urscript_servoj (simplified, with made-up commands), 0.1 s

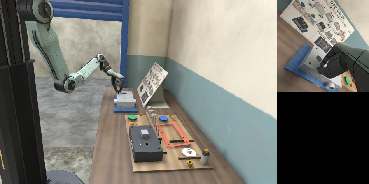R joints -78 15 99 -41 -96 48, 320 483 892, 13 -13 -98, 96 27 9, 0, tips 20 45 149, 22 67 150, 8 53 76, -13 51 67. Torso joints 675. Base. Camera 748 -782 1343, -20 92 -32, 97 23 7
servoj([-1.3617, 0.2651, 1.7222, -0.7158, -1.6842, 0.8451])
rq_move(255)
set_thumb([0.020, 0.045, 0.149])
set_index([0.022, 0.067, 0.150])
set_middle([0.008, 0.053, 0.076])
set_ring([-0.013, 0.051, 0.067])
set_torso([0.675])
set_base([0.000, 0.000, 0.0000])

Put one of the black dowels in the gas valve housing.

servoj([-1.3617, 0.2639, 1.7174, -0.7154, -1.6797, 0.8491])
set_thumb([0.021, 0.052, 0.147])
set_index([0.023, 0.061, 0.148])
set_ring([-0.013, 0.051, 0.068])
set_base([0.000, 0.000, 0.0001])
